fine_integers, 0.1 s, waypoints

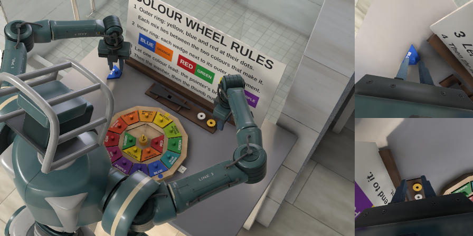R 544 -212 65, 0 0 -100, -100 1 0, 38. L 534 250 44, 0 1 -100, 49 -87 -1, 27. Base. Camera -296 -528 1401, 47 28 -83, 56 -83 4
54411,-21165,6534,22106,-22296,-2,3754,53391,24974,4423,-30337,-7916,37,2666,0,0,0

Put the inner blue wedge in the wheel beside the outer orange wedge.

54445,-21166,6575,22106,-22295,-2,3754,53107,25093,2291,-30331,-7915,57,2666,0,-1,0
